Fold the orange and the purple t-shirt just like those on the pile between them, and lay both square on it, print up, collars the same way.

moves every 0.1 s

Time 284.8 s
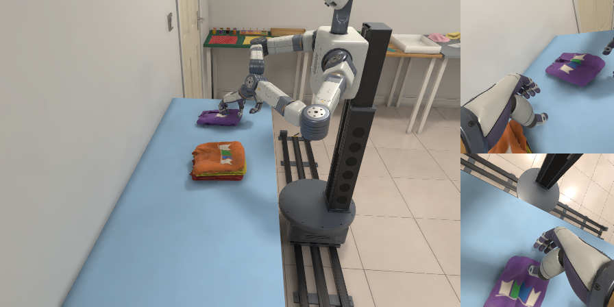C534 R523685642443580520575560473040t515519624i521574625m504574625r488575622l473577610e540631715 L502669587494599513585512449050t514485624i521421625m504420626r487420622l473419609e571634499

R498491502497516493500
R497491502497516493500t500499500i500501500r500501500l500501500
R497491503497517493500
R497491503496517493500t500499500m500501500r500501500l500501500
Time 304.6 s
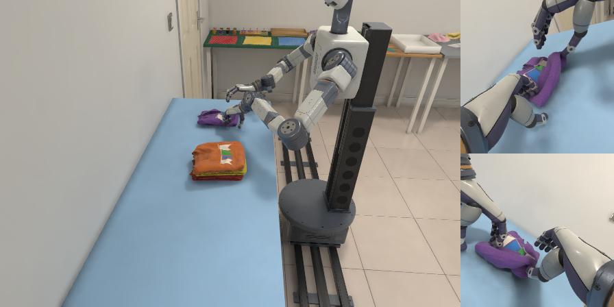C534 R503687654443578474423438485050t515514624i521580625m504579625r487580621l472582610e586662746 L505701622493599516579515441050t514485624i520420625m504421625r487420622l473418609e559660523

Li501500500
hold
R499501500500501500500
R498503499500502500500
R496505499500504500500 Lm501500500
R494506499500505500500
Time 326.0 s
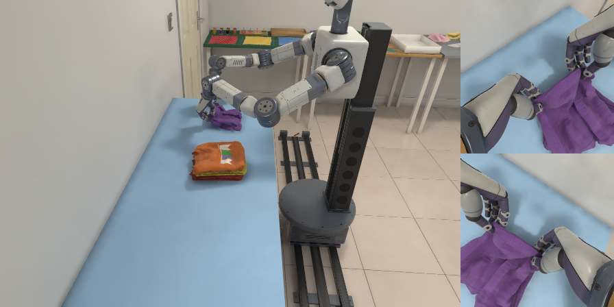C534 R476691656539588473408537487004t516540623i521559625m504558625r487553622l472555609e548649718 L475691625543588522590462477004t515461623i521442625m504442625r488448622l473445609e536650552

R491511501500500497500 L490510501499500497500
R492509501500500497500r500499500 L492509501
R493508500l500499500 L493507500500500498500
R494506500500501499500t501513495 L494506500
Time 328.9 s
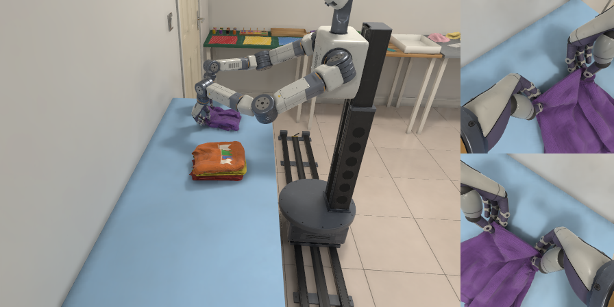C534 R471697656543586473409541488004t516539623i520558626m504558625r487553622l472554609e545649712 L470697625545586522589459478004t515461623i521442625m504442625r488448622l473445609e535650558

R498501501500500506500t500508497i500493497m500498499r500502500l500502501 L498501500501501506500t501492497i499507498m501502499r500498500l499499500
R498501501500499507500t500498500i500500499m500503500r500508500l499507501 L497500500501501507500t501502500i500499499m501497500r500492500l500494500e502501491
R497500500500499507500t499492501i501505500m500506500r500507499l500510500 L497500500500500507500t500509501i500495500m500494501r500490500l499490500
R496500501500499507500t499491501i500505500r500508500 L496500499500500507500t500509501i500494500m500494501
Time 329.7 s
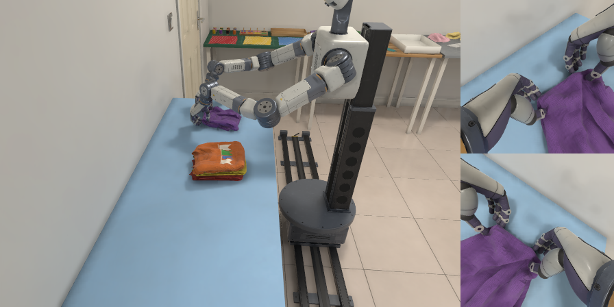C534 R466697657524593474403521487029t515525624i521569625m504569625r487569622l472571609e548651717 L465697625527594523595478476029t515475624i521431625m504432625r487431622l473429609e537652552

R492497501500500506500t500496500i500504500m500505500r500505500l500505500 L491498500500500506500t500504500i500496500m500495500r500495500l500495500
R492496502501500505500t500495500i500505500m500505500r500505500l500505500 L491496500500500506500t500505500i500495500m500495500r500495500l500495500
R491492502501499505500i500504500r500504500 L492492499500500505500i500496500m500496500
R492489503501499505500t500495500i500505500m500504500r500505500l500505500 L493488498500500505500t500505500i500495500m500495500r500496500l500495500
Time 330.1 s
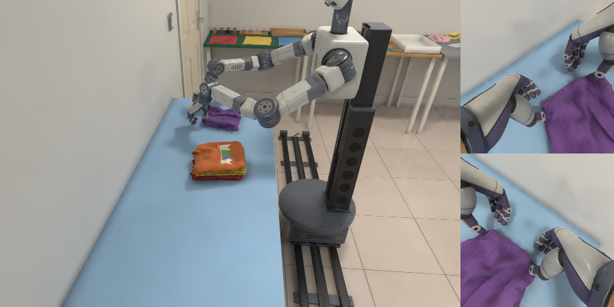C534 R463695657517595475402514486040t515520624i521574625m504574625r487575622l472576609e549651717 L461695625520595523596486476039t515480624i521426625m504426625r487425622l473423609e537652552

R494484503501500505500m500504500 L494484498500500504500t500504500r500497500
R497480503t500495500i500504500m500505500r500504500l500505500e498490506 L496480498499500503500t500505500i500496500m500496500r500495500l500496500
R500477503501500502500i500503500m500503500r500503500 L499477498499501502500i500497500m500497500
R502476502 L501476498499501501500r500498500
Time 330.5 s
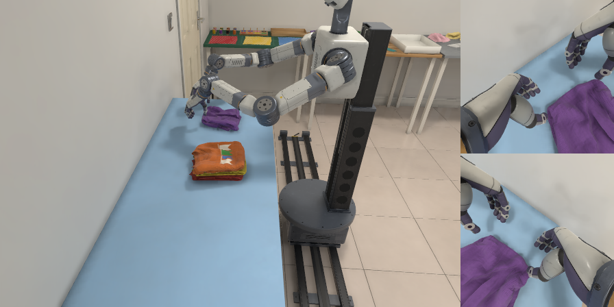C534 R462686659513596477401510487049t514515624i521579625m504579625r487579622l472582609e548648719 L460686624516596522596490475049t515485624i521421625m504421625r487420622l473419610e536649550

R502485501 L502485498
R501494500
R500500500 L500500500
hold
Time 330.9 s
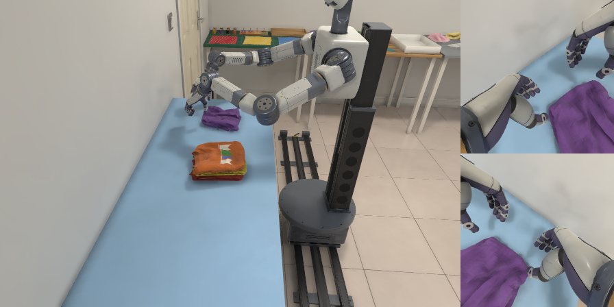C534 R462684659513596477401510487050t514514624i521579625m504579625r487580622l472582609e548646720 L460684623516596521596489475050t515486624i521421625m504421625r487420622l473419610e535647550

hold
R504499500 L503499500500500501500
R507498500501500502500 L507498499500500502500
R511497500501500503500 L511497498499500503500
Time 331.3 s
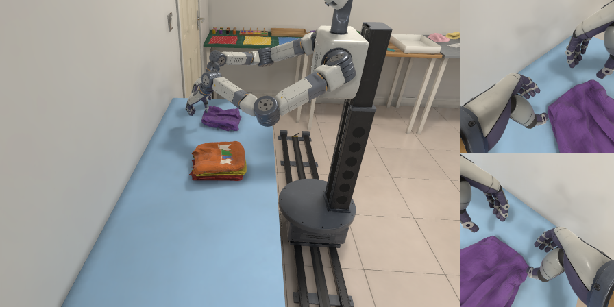C534 R464683659512597477401509487050t514514624i521579625m504579625r487580622l472582609e548647721 L462683623514597521597491475050t515486624i521421625m504421625r487420622l473419610e536648548

R515497499501500504500 L515497497499501504500
R520497499501499505500 L519496497500501505500
R523496499501499505500 L522496496500501506500
R524495500501500506500 L524496496500501506500
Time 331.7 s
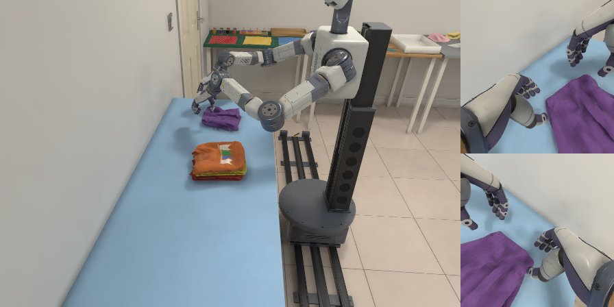C534 R472682659505598479401502486050t514514624i521579625m504579625r487580622l472582609e553649727 L469682622507598520597499474050t515486624i521421625m504421625r487420622l473419610e540650542

R524496500501500506500 L524497496500501506500e511503480
R524497499500500506500 L523497496500501506500
R524498499500499506500 L523497496500501506500
R523499499501500506500e514502514 L524498497500500506500
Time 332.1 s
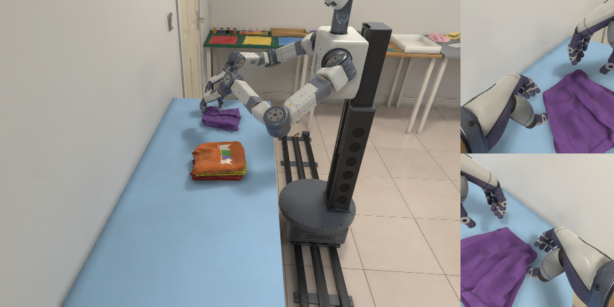C534 R481680658496598479401492486050t514514624i521579625m504579625r487580622l472582609e560652734 L479680620498598521596507473050t515486624i521421625m504421625r487420622l473419610e545652534

R523499499501500506500 L524499497500500506500
R524500499501500506500 L524500496500500506500
R525500499501500506500 L523500496500500506500
R525501499500500506500 L524500496500500506500
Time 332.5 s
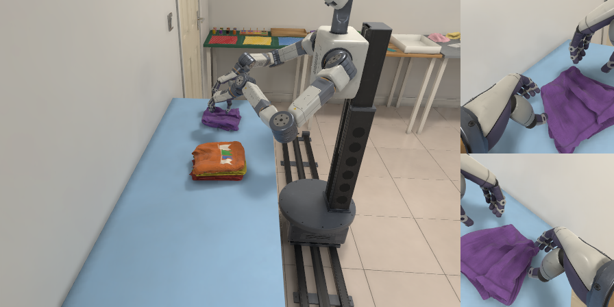C534 R491680658486597481402484486050t514514624i521579625m504579625r487580622l472582609e566653739 L488680618489597521595516474050t515486624i521421625m504421625r487420622l473419610e550654528

R524501499500500506500 L524501496500500506500
R524502499500500506500 L525502496500500505500
R525502498501500505500 L524503496500500505500
R525504499501500505500 L524503496500500506500
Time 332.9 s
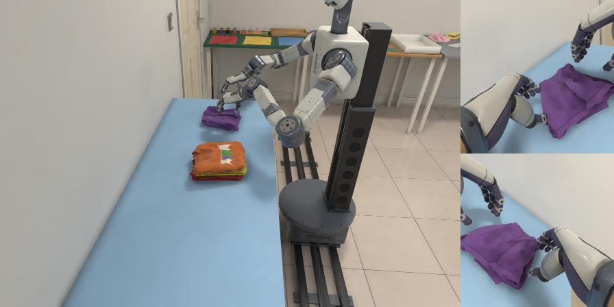C534 R501681658478596482404476486050t514514624i521579625m504579625r487580622l472582609e573656742 L498681617481596521593524474050t515486624i521421625m504421625r487420622l473419610e557657523

R524504499501500506500 L524504496500500506500e515505489
R523504499500501506500 L524504497501500506500e515505489
R523504499500501507500 L523505497501500507500e516506491
R522505499500500507500 L522505497500499507500
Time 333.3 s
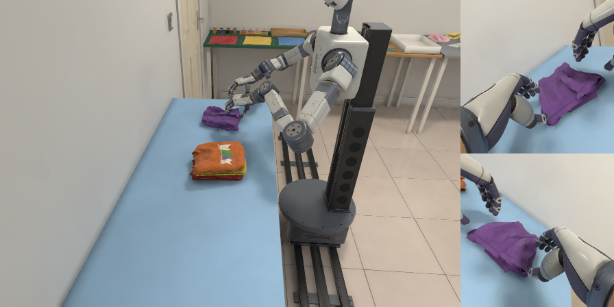C534 R509682657470594482406468487050t514514624i521579625m504579625r487580622l472582609e580660745 L506682615473594522591532474050t515486624i521421625m504421625r487420622l473419610e563660519

R521506499500500507500e517505505 L521505497500499507500
R519506499500500507500 L519506498501500506500
R517507499500500506500 L517507498501500506500
R514509500500501505500 L513508498501500506500
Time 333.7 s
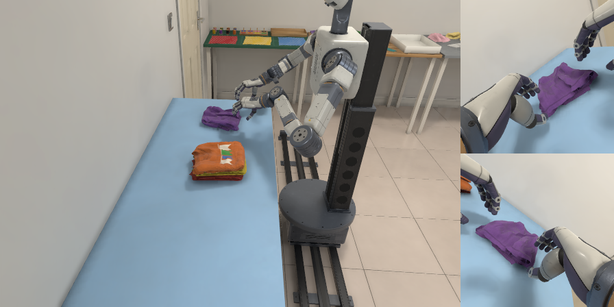C534 R517685657460590482410458487050t514514624i521579625m504579625r487580622l472582609e587663747 L515685614463590522587542476050t515486624i521421625m504421625r487420622l473419610e570663516

R510508500500501505500 L511508499500500505500
R508507500500500504500 L508507500500500504500
R506505500500500503500 L506505500500500503500
hold
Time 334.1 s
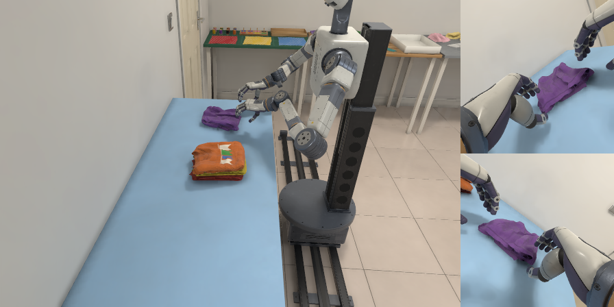C534 R520687657455588482413453488050t514514624i521579625m504579625r487580622l472582609e592665747 L518687614458588522585547476050t515486624i521421625m504421625r487420622l473419610e575665515

hold
hold
R498500497501500499500 L500500499
R497500495501500498500t501501500i500499500r500499500l500499500 L501499497500500498500t500499500i500501500m500501500r500501500
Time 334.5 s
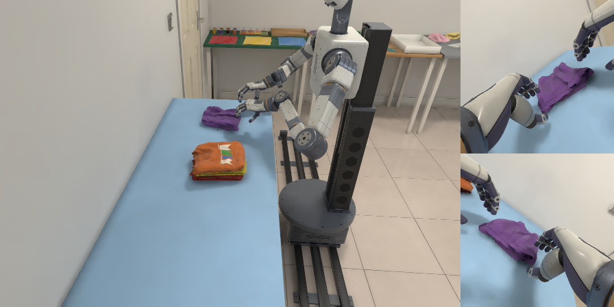C534 R520687656456588483412454487050t514514624i521579625m504579625r487580622l472582609e592665746 L518687614458588522585547476050t515486624i521421625m504421625r487420622l473419610e575665515

R495500492501501496500 L502499494500500497500
R493500489501502494500t500502500 L502498492499500497500l500501500
R491500486501502493500t500501500m500499500 L502497491499500496500m500501500
R490501484501502492500m499500500r500499500l500499500 L502496490499501495500t500499500r500501500
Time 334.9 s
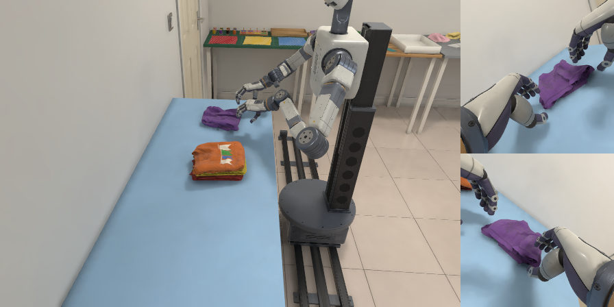C534 R517687651463592485408462489048t515516624i521578625m504579625r487579622l472581609e585668741 L519686610463590522587542475048t515485624i521422625m504422625r487421622l473419610e576663512

R490501484501502492500i500499500m500499500 L503497490499501495500t500494500i500503500m500502500
R491501484502502492500r500499500 L504497491499501495500t500499500i500500501m500501500r500502500l500501500
R491501486502502492500t500505500i500497500m500499500e478502480 L504497491499501495500t500496500i500502500m500502500r500501500
R490502487501502492500t500501500i500499500r500499500l500499500e479500481 L504497491499500495500t500501500i500501500m500501500r500501500l500502500
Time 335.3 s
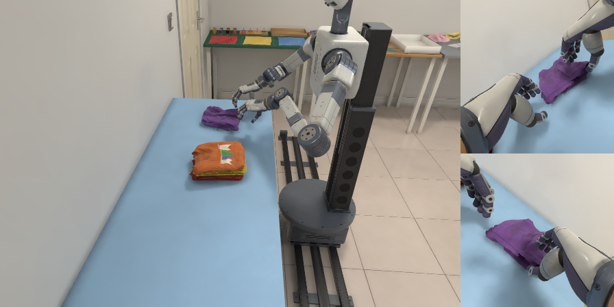C534 R514688645474596488404473491044t515518624i521576625m504578625r487578622l472580609e576670732 L521685606470593521590535473043t515481624i521423626m504424625r487422622l472420610e576658509

R490505487501502492500t500504500i500497500m500499500e481501480 L504498492499500495500l500501500
R491508486501502492500t500499500i500500499m500499500r500499500e484503479 L504498493500501496500r500501500l500501500
R491509487501502493500i500501500m500499500e487502481 L504498493499501496500
R493510490501502494500i500501500 L504498494499501496500t500499500i500501500r500501500l500501500
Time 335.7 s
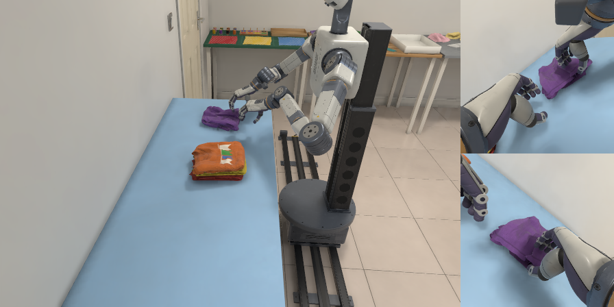C534 R510692640484598490402483493044t515518624i521576625m504577625r487577622l472580609e569671724 L523684604476595520592529472043t515482624i521424626m504424625r488423622l472421610e576654506

R495510494501501496500 L504499495499501496500m500501500
R498511498500501498500 L504499495499500496500r500501500
R500511500 L504498495499500495500
R500511500 L504498495500501496500t500499500i500501500l500501500
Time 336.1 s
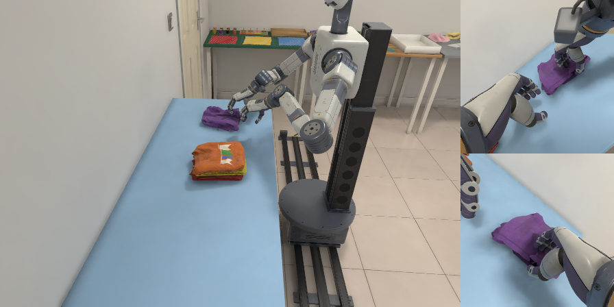C534 R509695639487599490401486495044t515517624i521576625m504577625r487577622l472579609e569672721 L524684602481596519593524471042t515481624i521425626m504425625r488424622l472422609e576651504

R500510500 L503499496500501496500
R500509500 L504500496
R500508501 L503500497499500497500
R500507501 L503500498m500501500r500501500
